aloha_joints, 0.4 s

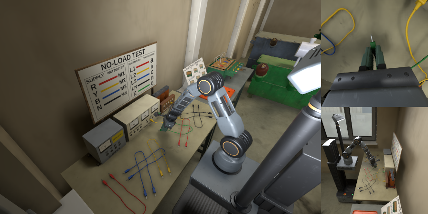R joints 10 34 117 50 22 -96, 506 -25 58, 28 24 -93, 65 -76 0, 11. Torso joints 509. Base. Camera 67 616 872, 47 -63 -62, -79 -61 2
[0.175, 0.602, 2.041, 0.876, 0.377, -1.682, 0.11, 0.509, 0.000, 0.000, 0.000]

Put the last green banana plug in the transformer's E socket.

[0.331, 0.583, 1.928, 0.641, 0.406, -1.263, 0.00, 0.509, 0.000, 0.000, 0.000]
